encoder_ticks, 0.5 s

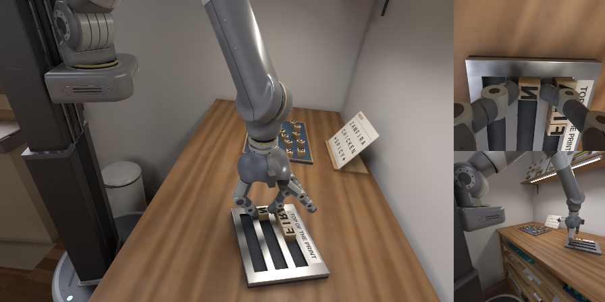R joints 45 47 0 101 3 31 -61, 477 -395 47, 12 -1 -99, 99 -3 12, 22, tips 0 -24 176, 30 111 168, 0 21 178, -30 112 167. Torso joints 867. Base. Camera 282 -809 484, 19 83 -53, 98 -20 5
2564,2585,2043,3201,2087,2400,1349,22,0,-24,176,30,111,168,0,21,178,-30,112,167,867,0,0,2048

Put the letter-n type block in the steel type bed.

2565,2585,2043,3202,2088,2400,1349,25,0,-27,176,30,111,168,0,23,178,-30,111,167,867,0,0,2048
